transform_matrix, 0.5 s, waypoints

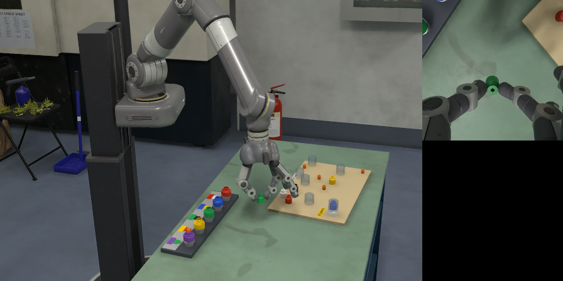R 481 -389 944, 4 1 -100, 92 40 4, 15, tips 0 -21 176, 30 95 176, 0 18 178, -30 95 177. Base. Camera 561 -1900 1718, -14 92 -37, 99 13 -3
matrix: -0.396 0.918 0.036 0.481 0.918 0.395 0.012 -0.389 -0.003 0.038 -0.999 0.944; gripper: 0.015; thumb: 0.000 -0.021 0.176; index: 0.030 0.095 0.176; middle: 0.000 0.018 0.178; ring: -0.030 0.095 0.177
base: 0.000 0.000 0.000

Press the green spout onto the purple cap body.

matrix: -0.395 0.918 0.031 0.322 0.919 0.395 0.006 -0.490 -0.007 0.031 -0.999 0.944; gripper: 0.000; thumb: 0.000 -0.012 0.173; index: 0.030 0.094 0.177; middle: 0.000 0.006 0.173; ring: -0.030 0.094 0.177
